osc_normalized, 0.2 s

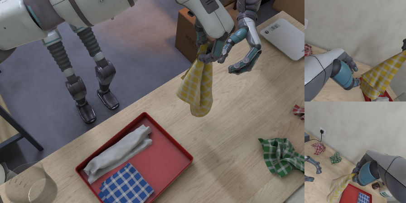R 786 130 1284, 0 0 -100, 100 9 0, 0, tips 19 51 153, 30 62 155, 5 64 155. L 764 293 1092, 6 -91 -41, -100 -7 0, 25, tips 22 -35 153, 30 -81 155, 6 -81 154. Base. Camera 1067 -233 1790, -41 29 -87, 58 81 0

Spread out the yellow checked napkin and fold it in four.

[0.000, 0.000, 0.000, 0.000, 0.000, 0.000, 1.00, 0.000, 0.000, 0.000, 0.000, 0.000, 0.000, 0.000, 0.000, 0.000, 0.000, 0.000, 0.000, 0.000, 0.000, 0.000, 0.58, 0.000, 0.000, 0.000, 0.000, 0.000, 0.000, 0.000, 0.000, 0.000, 0.000, 0.000, 0.000]
